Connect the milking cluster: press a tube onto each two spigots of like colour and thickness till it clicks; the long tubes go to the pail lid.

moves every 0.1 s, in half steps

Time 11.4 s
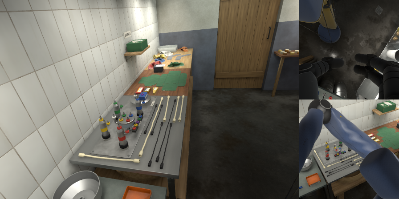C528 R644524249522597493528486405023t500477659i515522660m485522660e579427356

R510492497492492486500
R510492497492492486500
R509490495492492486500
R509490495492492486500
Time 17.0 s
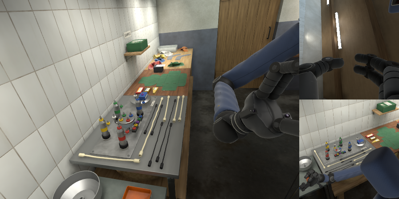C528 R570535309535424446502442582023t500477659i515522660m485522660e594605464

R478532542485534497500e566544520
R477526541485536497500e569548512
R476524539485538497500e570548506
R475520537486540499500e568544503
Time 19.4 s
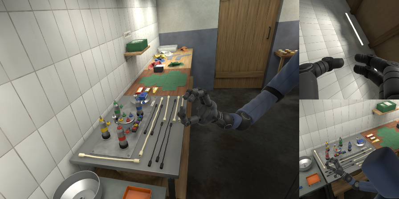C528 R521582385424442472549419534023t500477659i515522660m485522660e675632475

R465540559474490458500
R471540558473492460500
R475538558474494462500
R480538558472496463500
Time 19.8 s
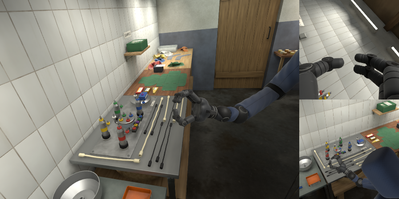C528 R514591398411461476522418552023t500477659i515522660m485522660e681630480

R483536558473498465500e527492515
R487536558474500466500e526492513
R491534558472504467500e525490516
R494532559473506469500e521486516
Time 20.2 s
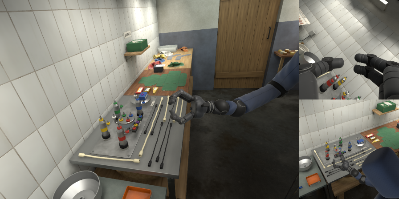C528 R511600411404480483503427568023t500477659i515522660m485522660e686628483

R498534557474506471500
R500532557474508474500
R503528558474510475500
R507528556474510475500
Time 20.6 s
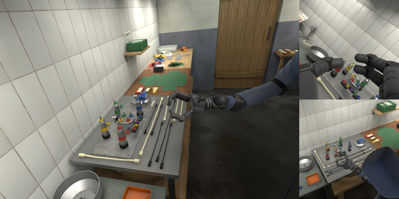C528 R511608424401496491495441581023t500477659i515522660m485522660e691626486

R508526555475510477500
R510524554476512479500
R511524551477514481500
R513522550477514481500
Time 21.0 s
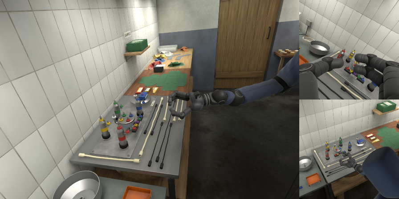C528 R512615436401510498494458590023t500477659i515522660m485522660e695624488

R514520549478514482500e514484520
R516518548481514483500e512484521
R518516547482516485500e512486516
R519514545483516487500e512488514
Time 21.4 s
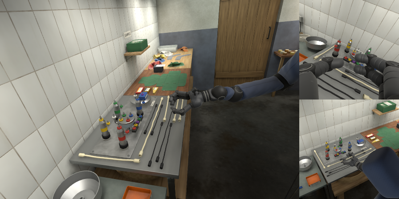C528 R515620447403522506500472596023t500477659i515522660m485522660e698621491

R519512542483516487500
R520512539484514488500
R519510537485514490500e511488512
R519508537485516490500e508488514
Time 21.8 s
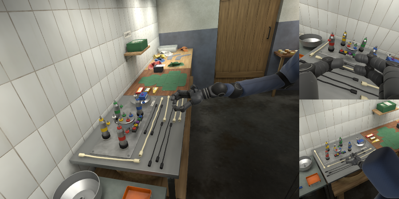C528 R519623456406531513508483598023t500477659i515522660m485522660e701619493

R518508536488516491500e507488512
R519508533488514491500e509490511
R519506529489512493500e510490510
R518504527490512494500e508490509
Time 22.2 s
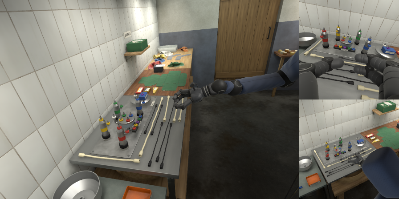C528 R523625464410538519517491598023t500477659i515522660m485522660e702618495

R517500525492512493500e506490510
R517502522493512495500e505492509
R516502521493512495500
R514500520494510497500
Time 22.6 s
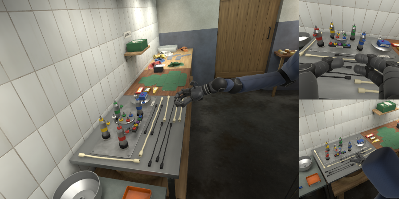C528 R526626469413543524525496597023t500477659i515522660m485522660e704616496

R513500518494508497500e507490508
R512500514495508496500e506490510
R511498512496506498500e503492510
R509498508497506499500e504494507
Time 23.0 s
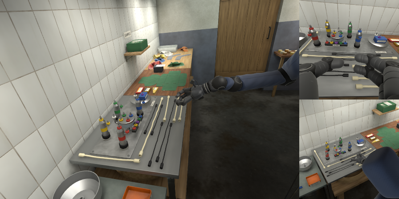C528 R528627473415546527529499596023t500477659i515522660m485522660e705615497

R508498507497506499500
R507498505
R506498503499502498500
hold
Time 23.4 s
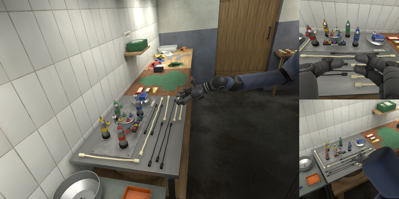C528 R529627474416547528532500595023t500477659i515522660m485522660e705615497

R502496499
hold
hold
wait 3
R501496495
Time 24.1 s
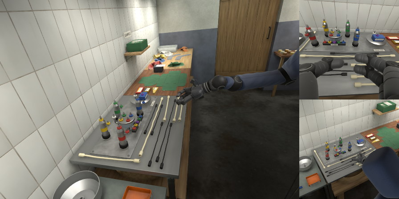C528 R529627474416547528532500595023t500477659i515522660m485522660e705615497

hold
hold
hold
R505494497505502497500t500497500i500503500m500503500
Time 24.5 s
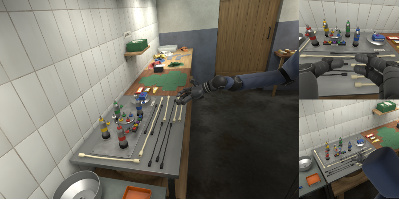C528 R529627474416547528532500595023t500477659i515522660m485522660e705615497

R505490497512504493500
R504490500516504488500t500498500
R502492503520504486500e463492519
R498492513522504483500e449482531
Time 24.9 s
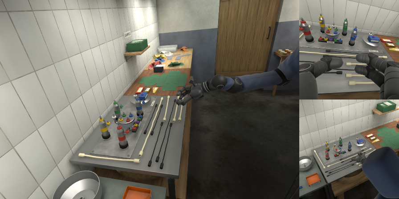C528 R529626475421550536533485593028t500474659i515525660m485525660e699615498

R495496519524504477500e432470543
R490500527525504474500e418454558
R487504533525502472500e412436568
R484506544526502465500
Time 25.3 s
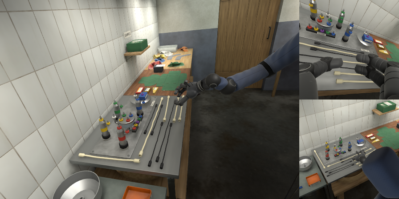C528 R527627483432556547529462588028t500474659i515525660m485525660e682605511

R480508553524500461500
R478512554519496461500
R482516554515496462500
R483516556511494464500
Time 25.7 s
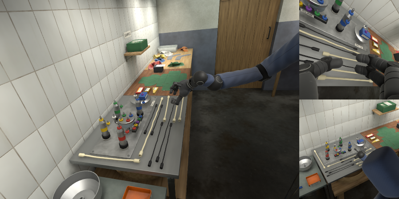C528 R522631495448566554513444582028t500474659i515525660m485525660e674608507

R481516559510492465500
R482522561505488465500
R482518565505486468500
R486522561503486468500
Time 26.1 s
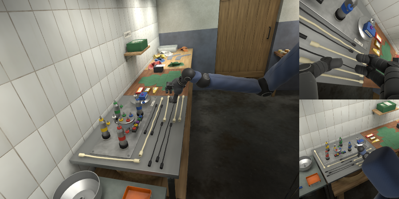C528 R518636509461576552491440580028t500474659i515525660m485525660e667625486

R486518563503484468500
R486522565498482469500
R486522565497480470500
R486522565495478471500
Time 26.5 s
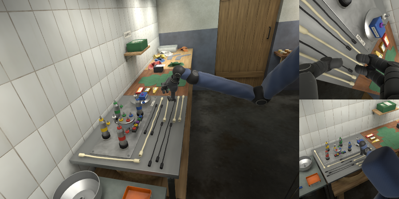C528 R514642523472584546466447577028t500474659i515525660m485525660e655632472

R487522567494476473500
R488524569492474474500
R488522569493474476500
R488522569493472476500
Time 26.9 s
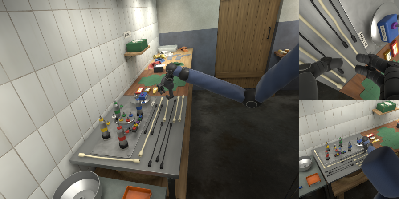C528 R511648537481591536442460571028t500474659i515525660m485525660e639631465

R489526570492470477500
R489528570491470480500
R490528568490468483500
R492528567490466483500
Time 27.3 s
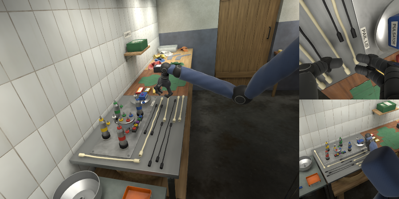C528 R508655552488596525422475557028t500474659i515525660m485525660e624624467

R490530563491466484500
R490530556492468486500
R494528550493470488500
R495526535494472490500
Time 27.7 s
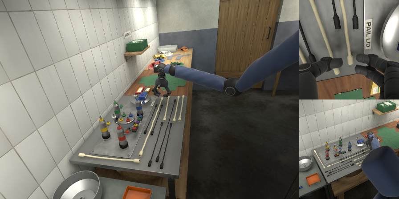C528 R506663564494598517408488538028t500474659i515525660m485525660e614614475

R496524525494474494500
R499518514495480496500
R499512507497484495500
R501506502
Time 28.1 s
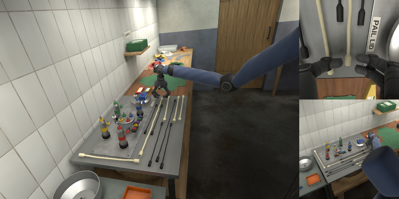C528 R505668567496599513403493525028t500474659i515525660m485525660e611608480

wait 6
R502494499
hold
hold
hold
R501502493497498502500
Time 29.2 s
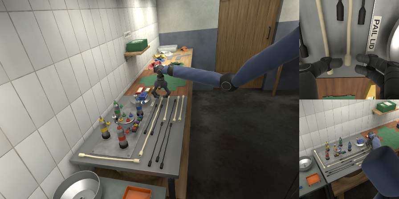C528 R505668567496599513403493525028t500474659i515525660m485525660e610607480

R498514488490496503500
R498524488490496503500
R499528494
R501526497
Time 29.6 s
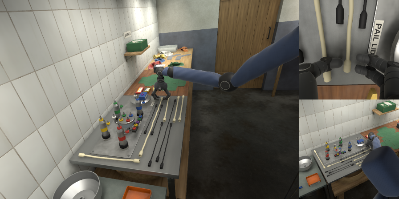C528 R504673566494600508403493523028t500474659i515525660m485525660e609606480

R503520501
R502512499
R503506498
R502502499t500507501i500495500m500495500
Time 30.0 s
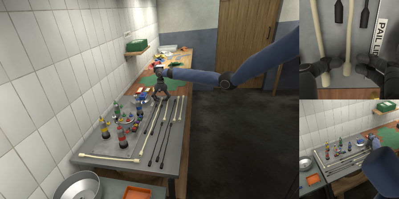C528 R504675566496600508403494523029t500473658i515525660m485525660e608605481

hold
R503500498t500506500i500495500m500495500
Rt500503500i500495500m500495500
Rt500502500i500495500m500495500
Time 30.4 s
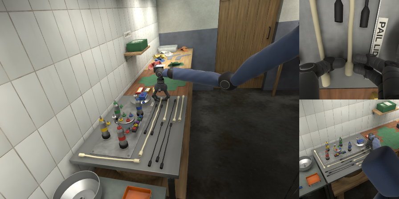C528 R504675566495600508403493523017t500480658i515519660m485520661e609606480

Rt500497500i500495499m500500499
Rt500498500i500499500m500499499
Rt500501499i500499499m500497498
Rt500504499i500498499m500495499
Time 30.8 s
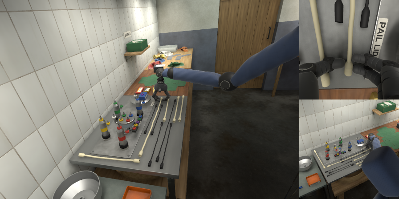C528 R504675566495600508403493523015t500479658i515515660m485518660e609606480

Rt500505498i500497498m500494498
R501498497t500504499
Rt500504499
Rt500503499
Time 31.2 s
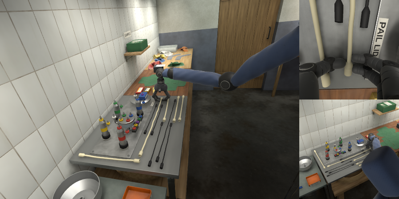C528 R504675566495600508403493523013t500481657i515515659m485517660e609606480

Rt500504499i500497499
hold
hold
hold
